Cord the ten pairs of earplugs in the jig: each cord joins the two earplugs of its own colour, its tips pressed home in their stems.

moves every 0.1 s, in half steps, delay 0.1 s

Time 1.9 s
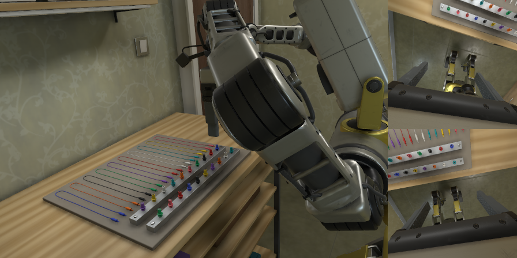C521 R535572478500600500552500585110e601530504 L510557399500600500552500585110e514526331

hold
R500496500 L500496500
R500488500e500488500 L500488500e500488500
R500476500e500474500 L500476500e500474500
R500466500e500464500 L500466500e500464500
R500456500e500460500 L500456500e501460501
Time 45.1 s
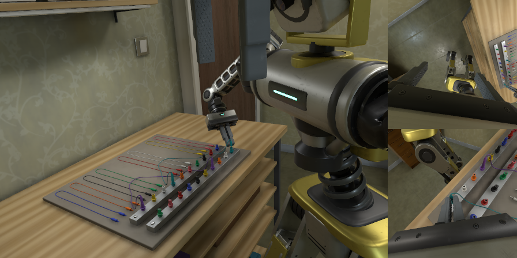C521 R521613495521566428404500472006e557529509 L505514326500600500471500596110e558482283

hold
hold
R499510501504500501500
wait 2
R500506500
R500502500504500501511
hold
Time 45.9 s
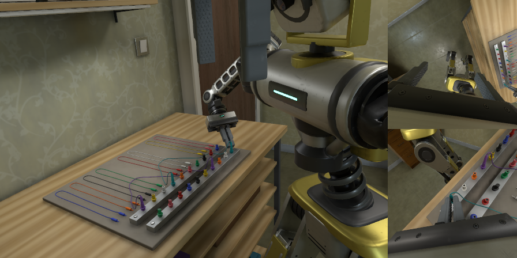C521 R521614495521566428404500472006e556529509 L505514326500600500471500596110e558482283

hold
hold
R500498503
R498486511
R493474520
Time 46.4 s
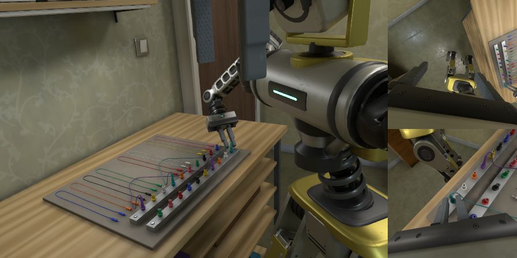C521 R521615495521567429404500472017e557529509 L505514326500600500471500596110e558482283

R488462522501504493500
R484456518505510483500
R472466504512524465500
R461482489521536446500
R449494481529546435500
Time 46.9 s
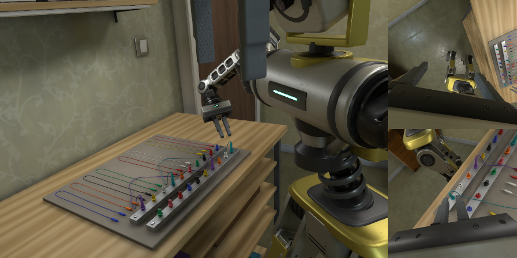C521 R517605499523568430403515482017e554525509 L505514326500600500471500596110e558482283

R441496476535552429500
R438494474539554427500
R438494474543554431500
R436494472546556434500
R436494472549556437500
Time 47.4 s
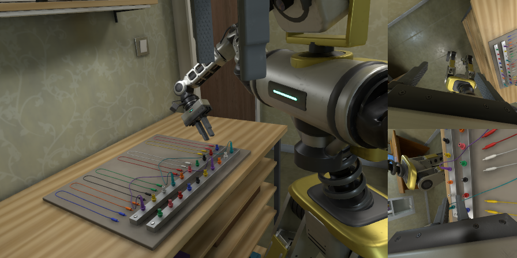C521 R501603493538570440436567538017e536521511 L505514326500600500471500596110e558482283

R435496471552556439500
R433498470552558442500
R432512468555560445500
R433528470557558449500
R439546472558556453500
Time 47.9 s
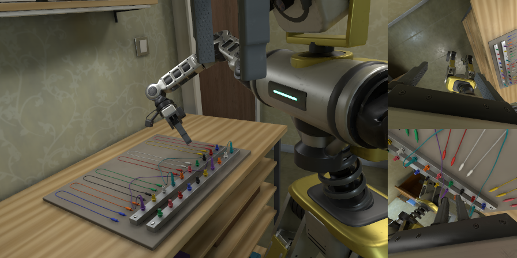C521 R483603485549572452509551585017e519529510 L505514326500600500471500596110e558482283

R446558476556554459500
R465548482542542471500
R481530491528526484500
R494514497514512494500
R499506499
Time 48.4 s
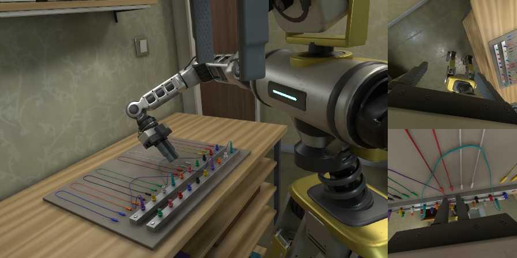C521 R471615479555574462555502584017e506544506 L505514326500600500471500596110e558482283

hold
R500500500500500500500
hold
R503502500
R515516492
R528532484
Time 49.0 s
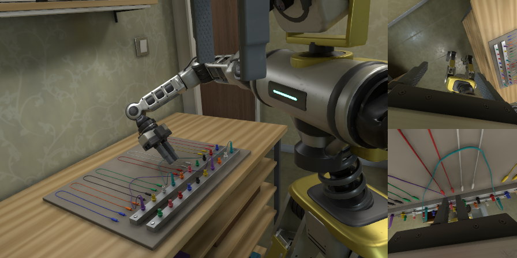C521 R471616478555574462556500583017e505544506 L505514326500600500471500596110e558482283

R525534487
R514528494
R506516497
R500506500
hold
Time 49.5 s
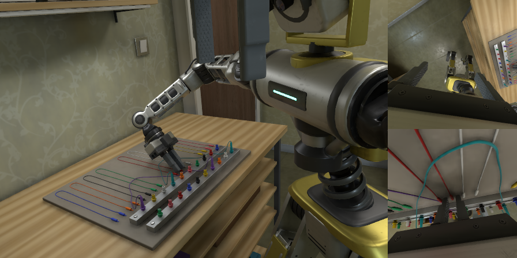C521 R476623476555574462556500583017e506545507 L505514326500600500471500596110e558482283

R500500500500498500483
hold
hold
hold
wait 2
R500484500
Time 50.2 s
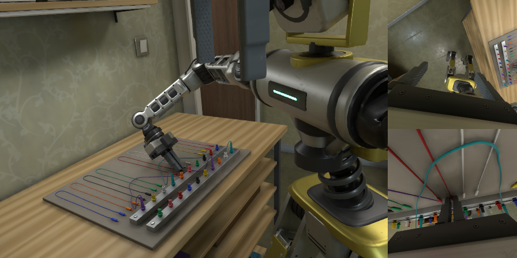C521 R476623476556574463555500583006e506545506 L505514326500600500471500596110e558482283

R500464500499500501500
R500438503492494506500
R504418504481482512500
R513418509466466523500
R523430516451454534500e547454513
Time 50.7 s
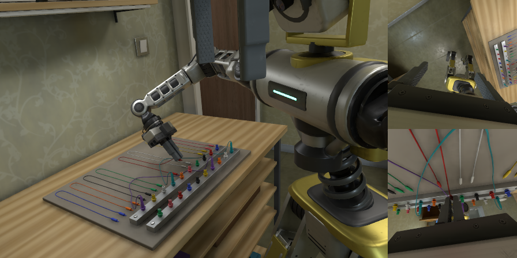C521 R476611477554575461550509586006e510538509 L505514326500600500471500596110e558482283

R532456521444448541500
R537482525443446545500
R538500526445444550500
R538506526446444554500
R537506525449444556500
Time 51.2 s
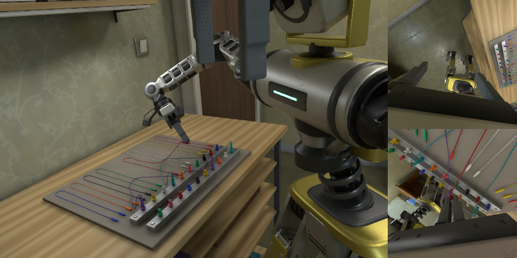C521 R485601482547572448492561579006e523527511 L505514326500600500471500596110e558482283

R535506524452446559500
R535506524454446563500
R534506522457446566500e547500502
R532506521461448567500
R532506521464448570500
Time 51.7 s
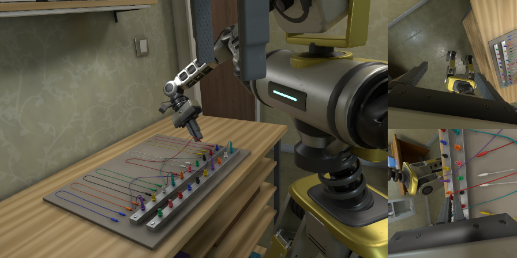C521 R494602489535569437425561526006e534524511 L505514326500600500471500596110e558482283

R531506520467450570500
R526510516471454565500
R518522510480466549500
R510532507489478533500
R506532503495488517500
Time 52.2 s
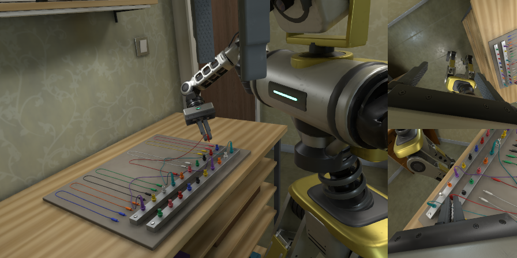C521 R502606494522567429403508477006e544527511 L505514326500600500471500596110e558482283

R501524501
R500512500
R500504500
hold
hold
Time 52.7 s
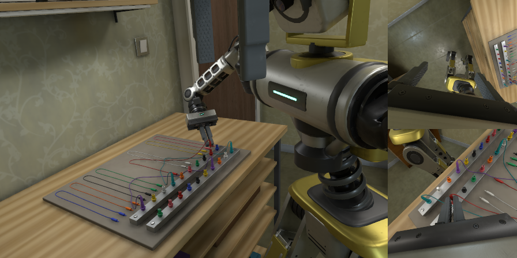C521 R502611494521567429404500472006e543529512 L505514326500600500471500596110e558482283

hold
R499504499
R499510499
R499514499
R500516500
R500518500
R500522500
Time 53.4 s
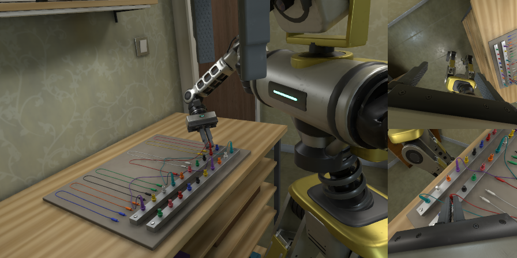C521 R502613494521567428404500472006e542530512 L505514326500600500471500596110e558482283

R500518500
hold
hold
R500506500
R500502500503500500511
hold
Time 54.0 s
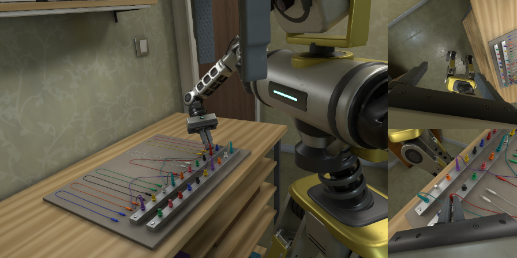C521 R502614494521566428404500472006e541531512 L505514326500600500471500596110e558482283

hold
R500500500
R499498501
R496486510
R494474519500502500500
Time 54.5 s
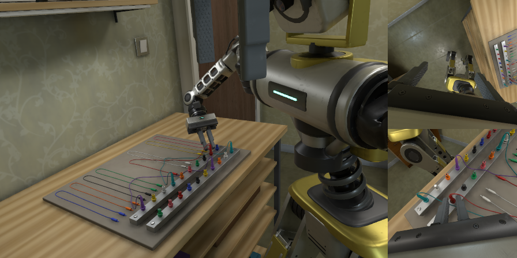C521 R502614494521567429404500472017e541531512 L505514326500600500471500596110e558482283

R491462522503506494500
R488456519506510484500
R480468504512522465500
R472484486521536446500
R465492474528546433500
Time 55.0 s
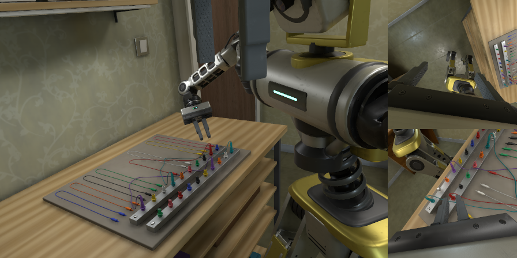C521 R498605498525568431403520486017e541528512 L505514326500600500471500596110e558482283

R460494470535550429500
R459496468540552429500
R457496467543554431500
R456494466546556434500
R456494466548558435500
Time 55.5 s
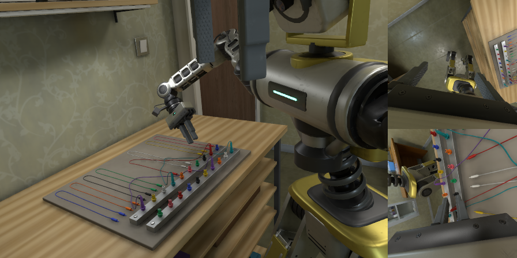C521 R487603489539571441442569544017e528527512 L505514326500600500471500596110e558482283

R454494464552558439500
R454498464554556443500
R453512463555558445500
R450528463558560447500
R454546467558558453500
